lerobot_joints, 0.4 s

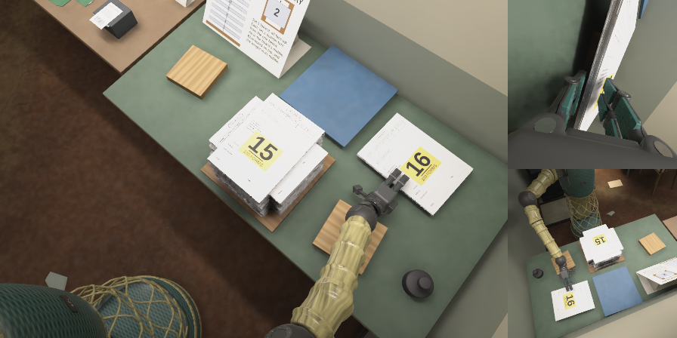R joints 108 31 25 69 -4 19 55, 1101 -438 38, 91 -4 -42, 42 -2 91, 33. Torso joints 617. Base. Camera 569 -405 1160, 22 28 -93, 67 -74 -7
{"j1.pos": 108.3, "j2.pos": 31.3, "j3.pos": 25.2, "j4.pos": 69.1, "j5.pos": -3.9, "j6.pos": 19.2, "j7.pos": 55.5, "grip.pos": 29, "t1.pos": 616.8, "forward.pos": 0.0, "left.pos": 0.0, "turn_left.pos": 0.0}

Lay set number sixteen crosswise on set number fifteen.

{"j1.pos": 108.2, "j2.pos": 31.2, "j3.pos": 25.3, "j4.pos": 68.8, "j5.pos": -3.7, "j6.pos": 19.0, "j7.pos": 55.4, "grip.pos": 0, "t1.pos": 616.6, "forward.pos": 0.0, "left.pos": 0.0, "turn_left.pos": 0.0}
